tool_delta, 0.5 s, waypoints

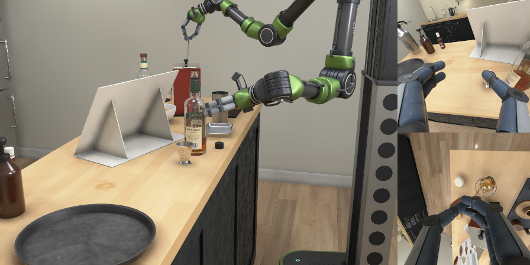R -61 240 2435, -42 91 3, 90 42 -7, 0, tips 0 -4 144, 12 3 146, -12 3 146. L 28 364 1430, -94 33 9, 18 26 95, 68, tips 0 43 145, 12 -42 147, -12 -42 146. Base. Camera 1491, 0 29 96, 100 1 0

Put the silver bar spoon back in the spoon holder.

R500500501500500500500t500505498i500496498m500495498 L500500500500500500501t500500500i500499500m500500500 B500500500
